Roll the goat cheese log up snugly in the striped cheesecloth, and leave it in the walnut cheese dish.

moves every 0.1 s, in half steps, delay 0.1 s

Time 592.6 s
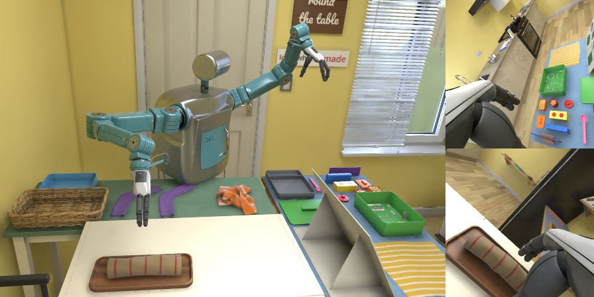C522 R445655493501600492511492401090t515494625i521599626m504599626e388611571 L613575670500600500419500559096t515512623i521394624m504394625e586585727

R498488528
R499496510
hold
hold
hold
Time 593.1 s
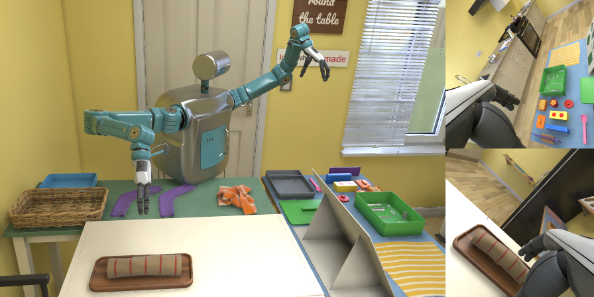C522 R444652500501600492511492401090t515494625i521599626m504599626e385610576 L613575670500600500419500559096t515512623i521394624m504394625e586585727

hold
hold
hold
hold
hold
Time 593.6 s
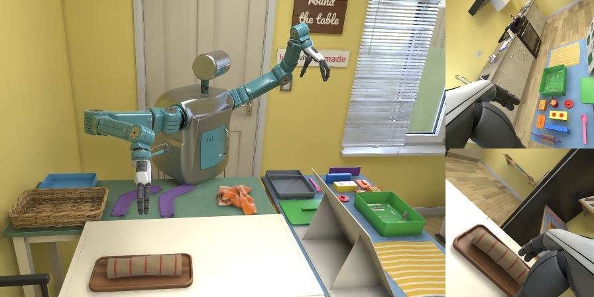C522 R444652500501600493511492401090t515494625i521599626m504599626e385610576 L613575670500600500419500559096t515512623i521394624m504394625e586585727

hold
hold
hold
hold
hold
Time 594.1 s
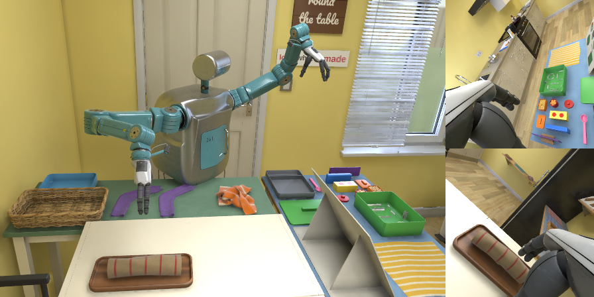C522 R444652500501600493511492401090t515494625i521599626m504599626e385610576 L613575670500600500419500559096t515512623i521394624m504394625e586585727

done
